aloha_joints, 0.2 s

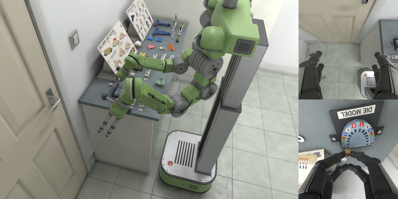R joints -22 8 26 73 141 94 91, 623 -31 61, 50 0 -87, 11 99 6, 6, tips 18 -12 146, 18 11 146, -18 5 145, -18 -6 145. L joints 47 -12 77 75 128 164 163, 443 460 298, 46 0 -89, 0 -100 0, 126, tips 18 74 147, 18 -74 147, -18 -74 147, -18 74 147. Torso joints 731. Base. Camera 134 1037 1085, 16 -68 -71, -97 -26 3
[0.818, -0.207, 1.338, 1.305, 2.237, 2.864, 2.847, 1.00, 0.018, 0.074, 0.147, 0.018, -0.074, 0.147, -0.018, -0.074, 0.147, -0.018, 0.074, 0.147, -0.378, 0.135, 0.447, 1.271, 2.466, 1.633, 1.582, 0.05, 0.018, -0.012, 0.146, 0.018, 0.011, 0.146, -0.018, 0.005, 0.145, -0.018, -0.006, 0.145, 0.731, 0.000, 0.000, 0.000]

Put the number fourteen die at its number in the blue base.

[0.818, -0.207, 1.339, 1.305, 2.237, 2.864, 2.847, 1.00, 0.018, 0.074, 0.147, 0.018, -0.074, 0.147, -0.018, -0.074, 0.147, -0.018, 0.074, 0.147, -0.381, 0.135, 0.441, 1.268, 2.469, 1.622, 1.590, 0.00, 0.018, 0.001, 0.140, 0.018, -0.008, 0.137, -0.018, -0.011, 0.136, -0.018, 0.011, 0.137, 0.731, 0.000, 0.000, 0.000]
